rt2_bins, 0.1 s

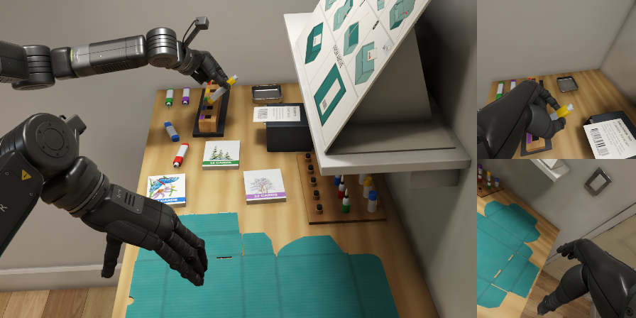R 406 -203 262, 0 1 -100, 100 0 0, 96, tips 15 -12 123, 21 106 124, 4 106 125, -13 107 122, -28 104 102. L 503 597 137, 65 -3 -76, 1 -100 5, 5, tips 16 -33 124, 16 -62 125, 7 -45 62, -10 -43 55, -22 -42 51. Base. Camera 527 -805 807, 0 84 -54, 100 -3 -5

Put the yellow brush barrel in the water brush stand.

0 129 129 128 128 128 128 0 128 128 128 128 128 128 128 128 128 128 128 128 128 128 128 129 131 127 127 128 128 255 128 128 128 128 128 128 128 128 128 128 128 128 128 128 128 128 128 128
